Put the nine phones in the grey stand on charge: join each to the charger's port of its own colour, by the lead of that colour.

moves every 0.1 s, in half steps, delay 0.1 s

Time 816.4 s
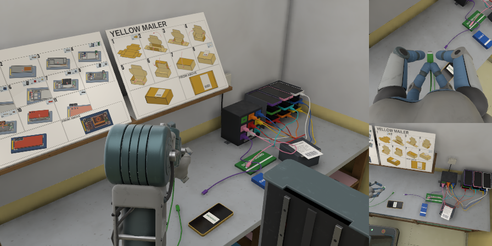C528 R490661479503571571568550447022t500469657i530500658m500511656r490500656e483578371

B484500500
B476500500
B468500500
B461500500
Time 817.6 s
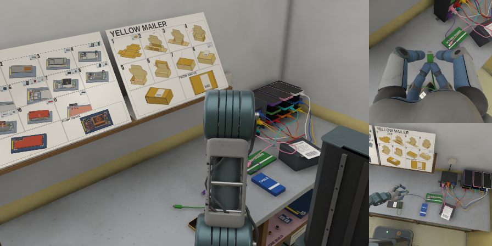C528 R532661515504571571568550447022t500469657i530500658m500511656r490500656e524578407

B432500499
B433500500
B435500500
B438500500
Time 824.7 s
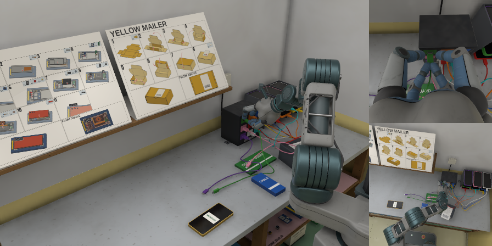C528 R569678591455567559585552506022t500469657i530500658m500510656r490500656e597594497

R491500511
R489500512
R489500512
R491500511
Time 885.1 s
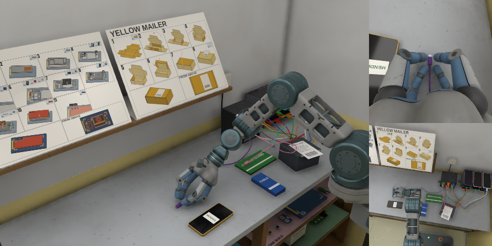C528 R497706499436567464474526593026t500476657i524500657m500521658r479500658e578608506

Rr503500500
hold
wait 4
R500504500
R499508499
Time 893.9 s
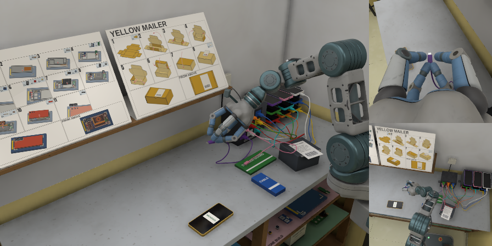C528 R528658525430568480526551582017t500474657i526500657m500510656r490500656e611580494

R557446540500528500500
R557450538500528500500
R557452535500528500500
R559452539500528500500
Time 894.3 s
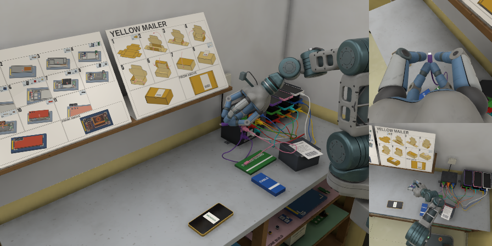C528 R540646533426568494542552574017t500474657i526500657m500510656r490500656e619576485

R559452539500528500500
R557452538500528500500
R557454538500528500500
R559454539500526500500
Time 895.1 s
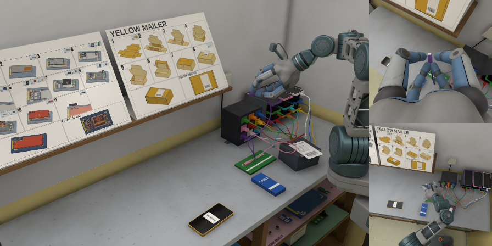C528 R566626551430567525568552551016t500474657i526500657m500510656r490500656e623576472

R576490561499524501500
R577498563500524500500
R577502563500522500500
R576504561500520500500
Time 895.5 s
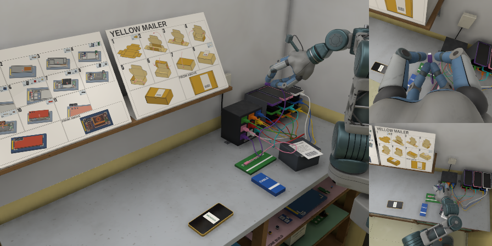C528 R583624564436567537576553537016t500474657i526500657m500510656r490500656e623576477

R575510564500520500500
R571516565501520499500
R565526565501520499500
R561534563499518499500
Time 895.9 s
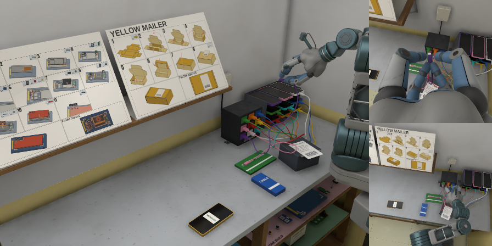C528 R599626578442567546581553526016t500474657i526500657m500510656r490500656e627575485

R556544563499516499500
R549552561499514499500
R539558559500512497500
R536560559500510497500
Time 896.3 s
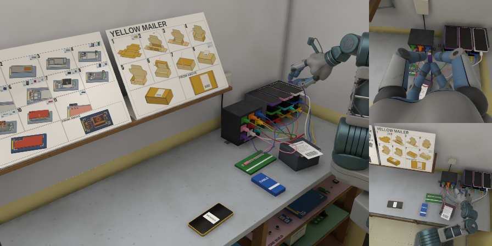C528 R611635592448568552584552516016t500474657i526500657m500510656r490500656e632575495

R535564557499510499500
R529566557499508499500
R519566555500506497500
R510568553500506497500
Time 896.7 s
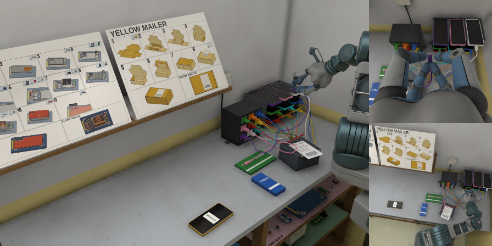C528 R619648604452569554585552509016t500474657i526500657m500510656r490500656e638578507

R500568551499504499500
R490568549
R486566547
R482562543
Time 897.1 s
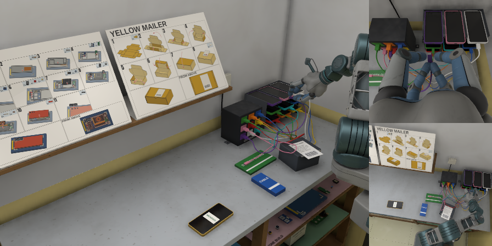C528 R620663616454570554586551507016t500474657i526500657m500510656r490500656e641583521

R482548532501500499500
R485532522
R487518512
R491510508
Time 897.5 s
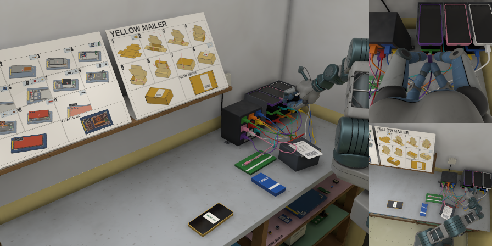C528 R617674623455571554586550507016t500474657i526500657m500510656r490500656e642589530

hold
hold
R499500499
hold
hold
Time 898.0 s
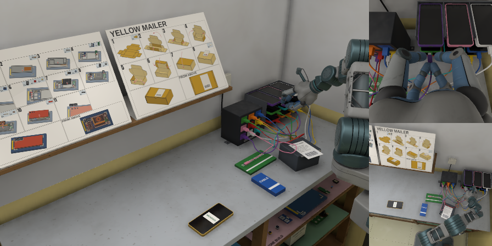C528 R616675624455570555586550507016t500474657i526500657m500509656r490500656e641590531

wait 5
R497502503499506501500
R494504508499512501500
R491506511499514501500
R489504512500512503500
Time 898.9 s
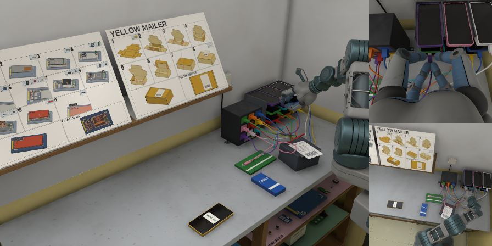C528 R615676625457571556586551503016t500474657i526500657m500509656r490500656e640590531

R491504511501508501500
R492502509503502500500
R494500508501500501500
R495500507501500501500
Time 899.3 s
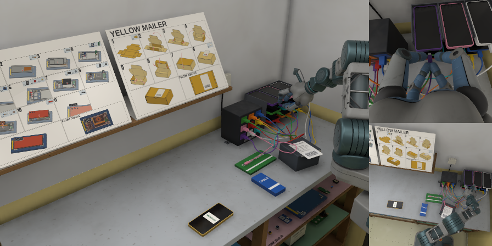C528 R613677627459570559586552498016t500474657i526500657m500509656r490500656e638591532

R497500505
R496500504
hold
hold
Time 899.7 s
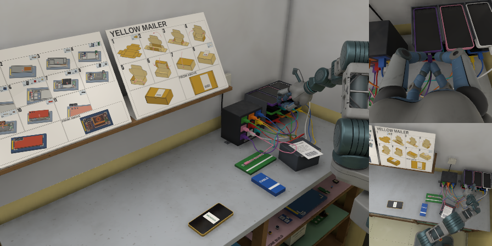C528 R613677628459569559585552498016t500474657i526500657m500509656r490500656e638591532

hold
hold
hold
R500498497
R502498493
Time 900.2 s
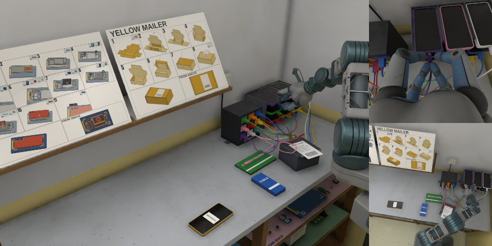C528 R613677628459569559585552498016t500474657i526500657m500509656r490500656e638591532

R503500495503500503500
R503498497507500505500
R500500500
R497500503501500501500
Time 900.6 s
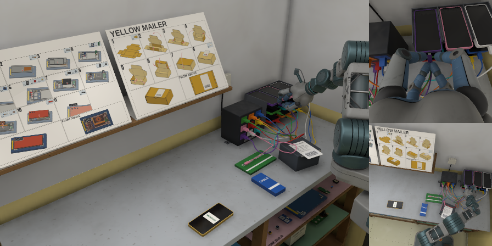C528 R613676628457567561584554500016t500474657i526500657m500509656r490500656e639591532

R496500504
R497500505
hold
hold
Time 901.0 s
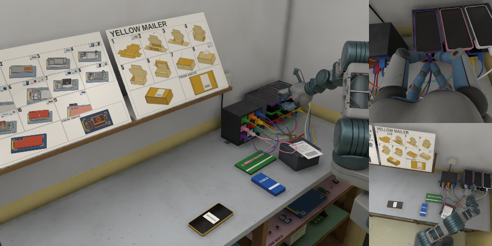C528 R612676628457567561584554500016t500474657i526500657m500509656r490500656e639591532

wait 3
R497500503
R496500504
hold
R494500505
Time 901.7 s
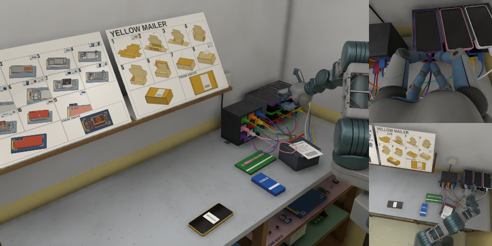C528 R612676628457567561584554500016t500474657i526500657m500509656r490500656e639592532

hold
hold
hold
Rm500485491
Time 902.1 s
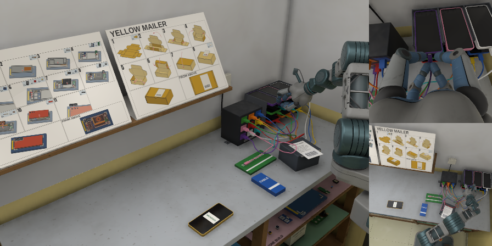C528 R612677629457567561584554500016t500474657i526500657m500509656r490500656e638592533

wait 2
R494498505
R493498507
R491500508
R488500511
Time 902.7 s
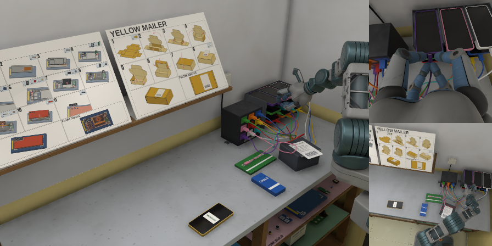C528 R612677629457567561584554499016t500474657i526500657m500509656r490500656e638592533

R488498513
R489498512
hold
hold
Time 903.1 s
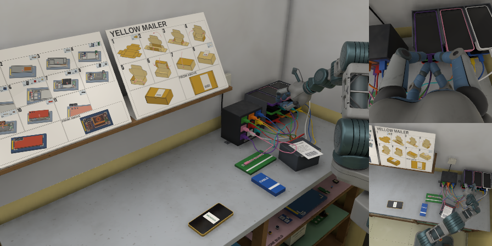C528 R611676629457567560584554499016t500474657i526500657m500509656r490500656e638592533

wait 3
R491500508m500520502r481500502
R493500504m500523501r478500501
R497502500m500526502r476500502
R505502493m500509501r488500501
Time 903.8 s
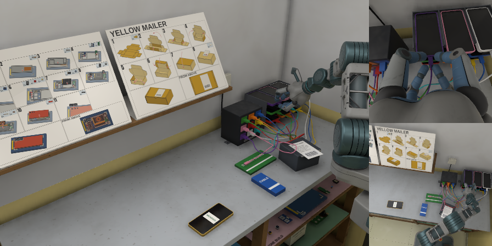C528 R610676630457567561584554500031t500474657i526500657m500524657r476500657e638592533

R506498495m500499500r500500501
R503498497m500494500r505500500
R503498497r506500500
R505496493
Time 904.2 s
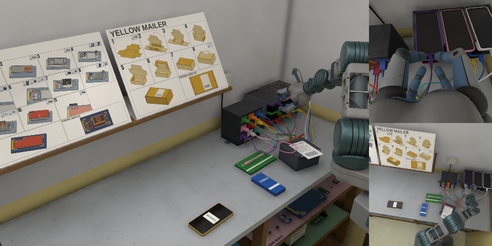C528 R611676629457567561584554500034t500474657i526500657m500527657r472500658e638592533

R506490492495500497500
R511486488491500492500
R517484480491500492500
R521484473493500495500
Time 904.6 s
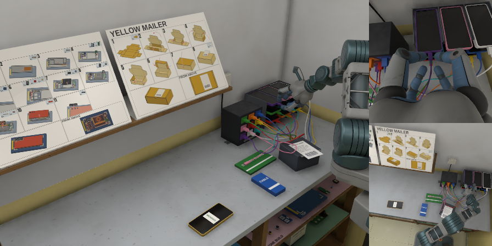C528 R613674627459570558586551498033t500474657i526500657m500526657r475500657e638590531

R515490481
R506498492499500499500
hold
hold
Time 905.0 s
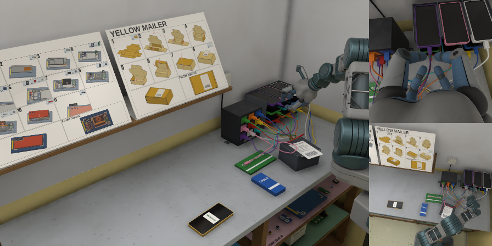C528 R616673623461572557587550497033t500474657i526500657m500526657r475500657e638588527

R506474492
R508448482500498500500
R501440465500486500500
R486450451500474500500
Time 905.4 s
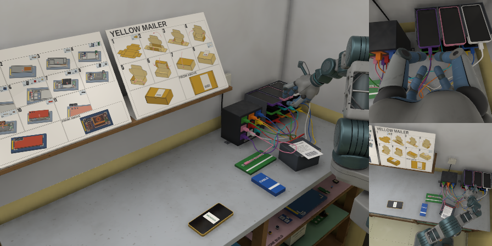C528 R617666621460572556587550498033t500474657i526500657m500526657r475500657e638585524

R478460445501466499500
R471466440500462500500
R467470441500462500500
R467474444500462500500
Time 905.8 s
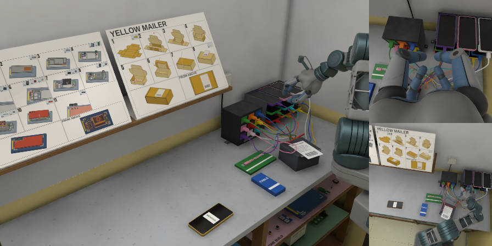C528 R611657608448572545585549519033t500474657i526500657m500526657r475500657e639582518

R464482447500460500500
R463492450499460501500
R464502457499460501500
R461508459500460500500
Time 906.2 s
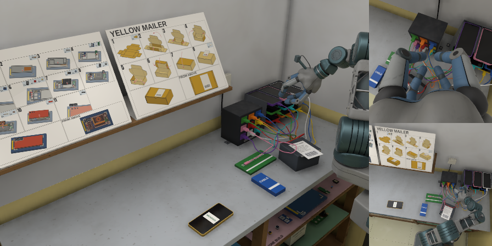C528 R604654597438572529576549542033t500474657i526500657m500526657r475500657e640581517

R460512461500460500500
R460512461499462501500
R463514464499462501500
R463512464499462501500
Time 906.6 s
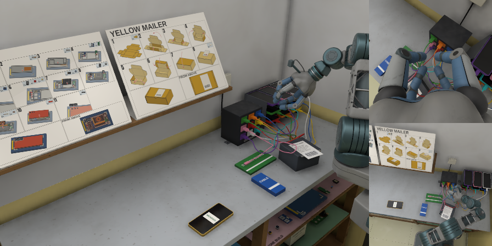C528 R595656588432572511561549562033t500474657i526500657m500526657r475500657e641583522

R461512462500462500500
R460514461500462500500
R458514462499462501500
R460516464499462501500
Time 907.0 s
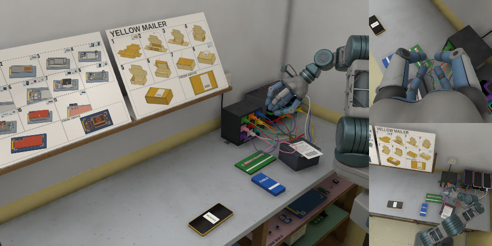C528 R587659579432572491541549577033t500474657i526500657m500526657r475500657e639586528

R461524465500462500500
R460538464500464500500
R462554467500466500500
R466566474500470500500
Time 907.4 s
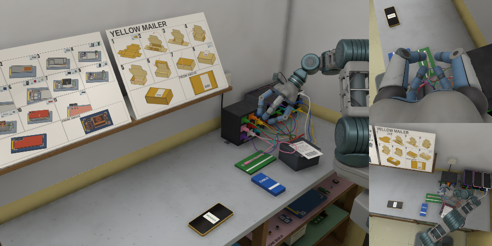C528 R578666571436572473519549585033t500474657i526500657m500526657r475500657e635590535

R469570477500472500500
R471572480500476500500
R478570485500482500500
R487566488500488500500
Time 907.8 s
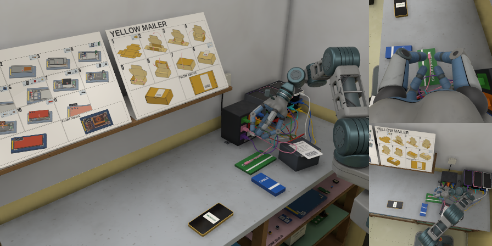C528 R572681566443572460502549587033t500474657i526500657m500526657r475500657e630599543

R492558494500494500500
R496548496
R499534499501498499500
R499520499
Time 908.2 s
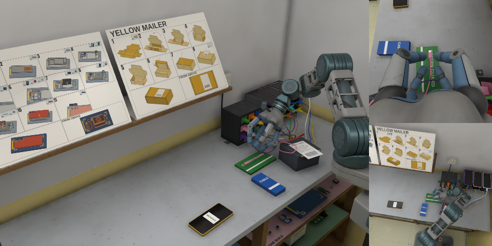C528 R570693565445572457497550587033t500474657i526500657m500526657r475500657e626606547

R500508500
R500502500
hold
hold
Rm500491500r510500500
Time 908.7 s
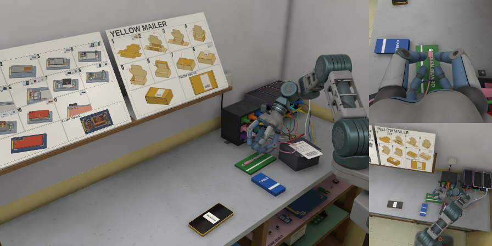C528 R570695565445572458497549587033t500474657i526500657m500526657r475500657e626607547

hold
Rm500491500
hold
Rr501500500
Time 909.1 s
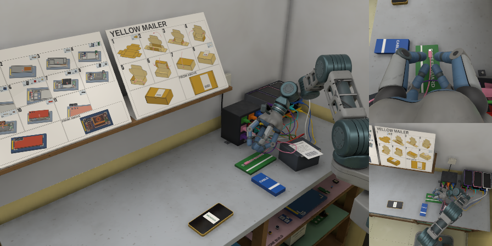C528 R570695565445572458497549587024t500474657i526500657m500517657r484500658e626607547

hold
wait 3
R491514492499498501500
R482528486498496504500
R476536482498494504500
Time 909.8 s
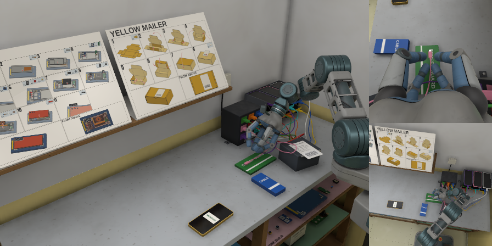C528 R569696564445572457496550587022t500474657i526500657m500515657r484500657e626607547

R478536482
R485532486500498500500
R489524491500498500500
R493514495
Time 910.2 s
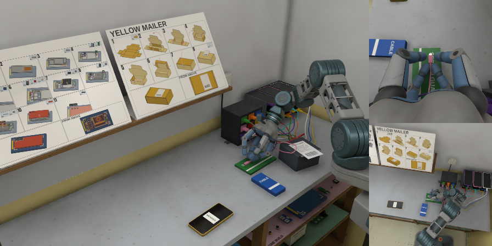C528 R565704560445570455493550586022t500474657i526500657m500516657r484500657e622612548

R493508495
R495506494
R496506496
hold
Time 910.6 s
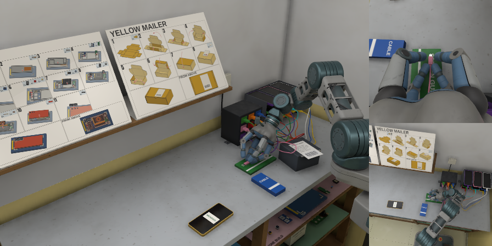C528 R564705559446570454493550586022t500474657i526500657m500515657r485500657e621613548

R499506499m500501501
Rr497500501
Rm500504502r496500502
Rm500506503r493500503
Rm500508504r492500504
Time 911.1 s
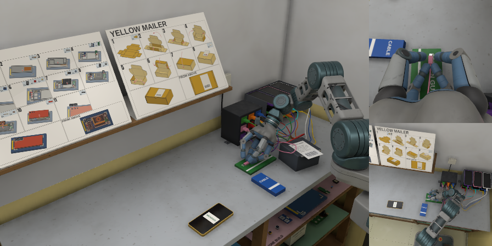C528 R564706559445570455493550586021t500474657i526500657m500514657r486500657e621613549

Rm500510505r490500505
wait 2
R497508500
hold
Rm500502500r498500500
R497510497m500503500r497500500
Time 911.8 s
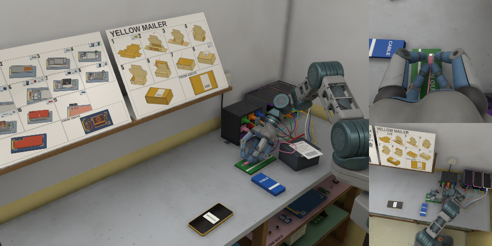C528 R564705559445570454492550586021t500474657i526500657m500514658r485500658e621613549

Rm500504500r496500500
R499506499m500507501r493500501
Rm500510502r491500503
Rm500512504r488500505
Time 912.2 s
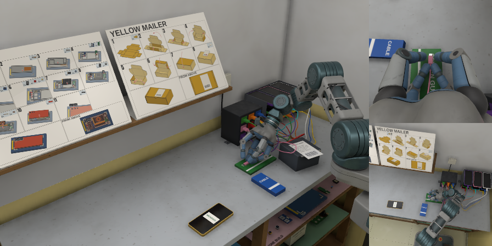C528 R564706559445570455493550586020t500474657i526500657m500513655r486500655e621614549

Rm500493500r507500500
Rm500490499r509500499
hold
Rm500496500r505500500
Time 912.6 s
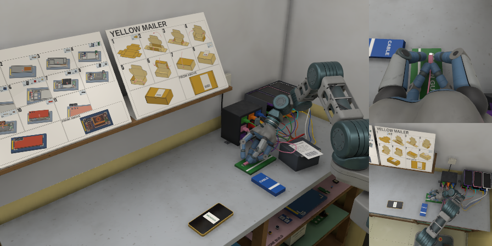C528 R564706559445570455493550586018t500474657i526500657m500511656r490500656e621614549

Rm500497500r503500500
hold
Rm500498499r502500499
Rm500499499
Rm501499500r501499500
Rm501500500r501499500
Rm501500500r500499500
Rm501500500r500499500
Rm501501501r499498501
Rm500487493r513500493
Rm500481489r518500489
Rm500482489r517500489
hold
